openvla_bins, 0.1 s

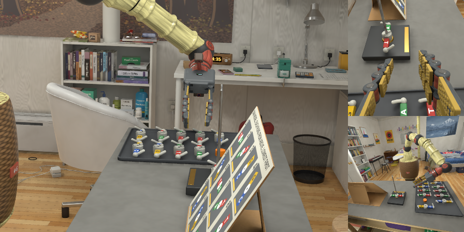R 65 7 1629, -7 75 -66, -100 -5 6, 45. Camera 527, 3 -97 -24

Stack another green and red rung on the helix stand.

119 128 147 128 128 128 86
